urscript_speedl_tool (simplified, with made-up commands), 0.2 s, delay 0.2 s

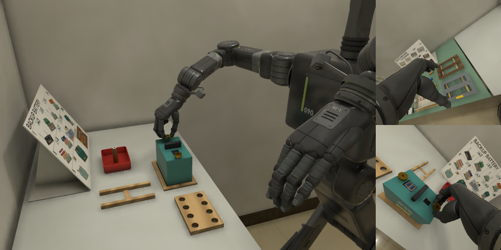R -75 502 994, 1 100 -1, -86 0 -51, 16, tips 13 31 124, 24 61 125, 6 62 126, -10 43 55, -22 42 51. L 183 287 394, 0 100 0, 91 0 42, 96, tips 15 12 123, 21 -106 124, 4 -106 125, -13 -107 122, -28 -104 102. Base. Camera 627, 0 42 91, 100 0 0

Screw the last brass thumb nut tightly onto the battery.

right: speedl(in_tool([0.003, 0.004, -0.001, -0.01, 0.01, 1.92]), a=5)
right: rq_move(253)
right: set_thumb([0.000, 0.000, 0.000])
right: set_index([0.000, 0.000, 0.000])
right: set_middle([0.000, 0.000, 0.000])
right: set_ring([0.000, 0.000, 0.000])
right: set_little([0.000, 0.000, 0.000])
left: speedl(in_tool([0.000, 0.000, 0.000, 0.00, 0.00, 0.00]), a=5)
left: rq_move(0)
left: set_thumb([0.000, 0.000, 0.000])
left: set_index([0.000, 0.000, 0.000])
left: set_middle([0.000, 0.000, 0.000])
left: set_ring([0.000, 0.000, 0.000])
left: set_little([0.000, 0.000, 0.000])
set_base([0.000, 0.000, 0.00])
